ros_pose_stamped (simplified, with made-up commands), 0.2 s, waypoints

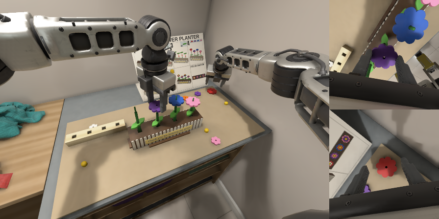R 670 -425 886, 37 -22 -90, -52 -86 0, 68. L 442 -64 999, 0 0 -100, -85 -53 -1, 49. Base. Head -13 44. Camera 120 -18 1286, 70 -16 -69, -22 -98 0
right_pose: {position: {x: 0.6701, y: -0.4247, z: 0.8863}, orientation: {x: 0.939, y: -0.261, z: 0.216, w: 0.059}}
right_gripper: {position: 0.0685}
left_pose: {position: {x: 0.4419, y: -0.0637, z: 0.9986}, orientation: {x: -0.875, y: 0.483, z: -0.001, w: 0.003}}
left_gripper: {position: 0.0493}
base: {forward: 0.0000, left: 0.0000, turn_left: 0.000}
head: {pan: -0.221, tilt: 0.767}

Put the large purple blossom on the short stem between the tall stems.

right_pose: {position: {x: 0.6702, y: -0.4246, z: 0.8863}, orientation: {x: 0.939, y: -0.261, z: 0.216, w: 0.059}}
left_pose: {position: {x: 0.4422, y: -0.0636, z: 0.9921}, orientation: {x: -0.874, y: 0.485, z: -0.001, w: 0.000}}
left_gripper: {position: 0.0393}
head: {pan: -0.222, tilt: 0.766}
